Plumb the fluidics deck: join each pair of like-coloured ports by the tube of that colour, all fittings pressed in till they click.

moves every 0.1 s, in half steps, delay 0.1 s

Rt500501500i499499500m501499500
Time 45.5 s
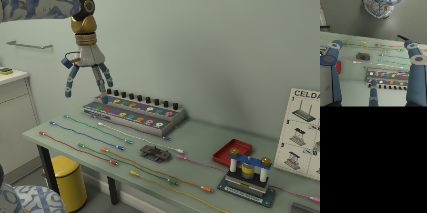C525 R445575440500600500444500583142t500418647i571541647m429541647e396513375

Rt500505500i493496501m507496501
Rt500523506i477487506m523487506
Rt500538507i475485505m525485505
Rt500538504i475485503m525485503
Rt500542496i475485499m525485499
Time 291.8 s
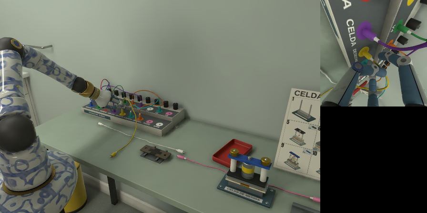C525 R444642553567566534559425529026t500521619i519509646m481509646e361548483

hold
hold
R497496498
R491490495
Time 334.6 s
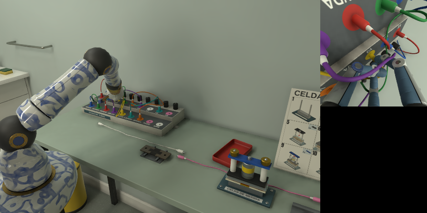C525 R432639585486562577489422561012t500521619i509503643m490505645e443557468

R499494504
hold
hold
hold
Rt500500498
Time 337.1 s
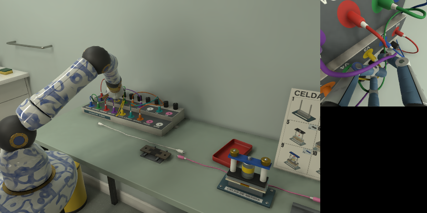C525 R432638585486563576489422562023t500521619i516510646m485509646e443557468

R503488490
R503478480
R504470472497502500500
R502462468488508499500
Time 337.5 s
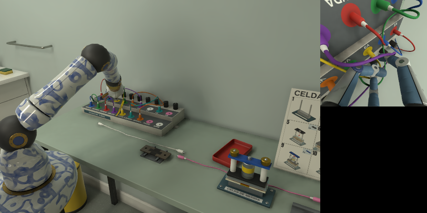C525 R433634581487563576490423563023t500521619i516510646m484509646e442552464

R499458469480516497500
R494460475470526497500
R495464481461534498500
R493464482457540500500
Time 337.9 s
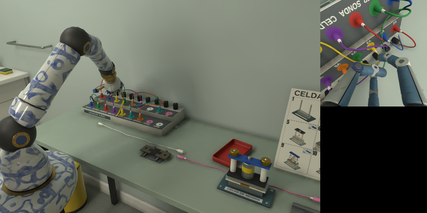C525 R433627575499578562501438578024t500521619i516510646m483510647e422537467

R493466480458542503500
R493472477460544507500
R494478472463546509500
R492486468464548510500
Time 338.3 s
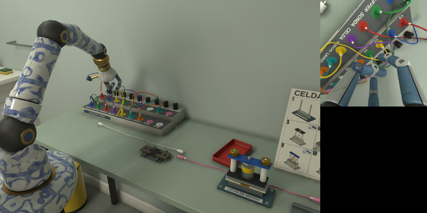C525 R432621569510593535531463588024t500521619i516510646m483510647e407535473

R492488464467550513500
R492492461475552513500
R493496460479554514500
R492498458481554515500
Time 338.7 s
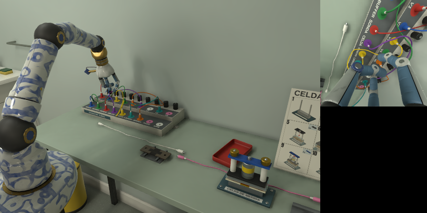C525 R431620560509599513565485574024t500522619i516510646m483510647e403537476

R493502457483554515500
R493506457489554514500
R496510456492556514500
R496516459493556515500
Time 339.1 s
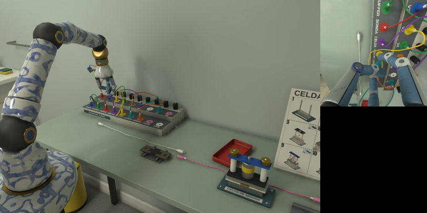C525 R429621550501600502591499542024t500521619i516510646m483510647e403536475

R496522462494556518500
R495528464495554519500
R498532466496554522500
R499534472499552524500
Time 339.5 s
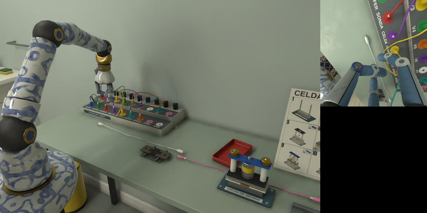C525 R428627542487599500599513501024t500521619i516510646m483510647e405534473

R500536477504550528500
R499536479506548532500
R502536481510546533500
R503536482513544535500
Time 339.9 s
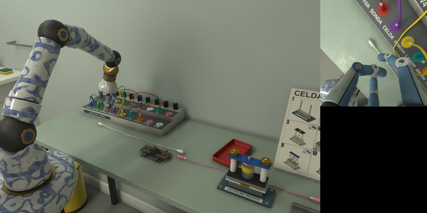C525 R427635538467594513587535467024t500521619i516510646m483510647e412534470

R502534484518542536500
R501536486520540536500
R501536486523536533500
R503534487522530527500
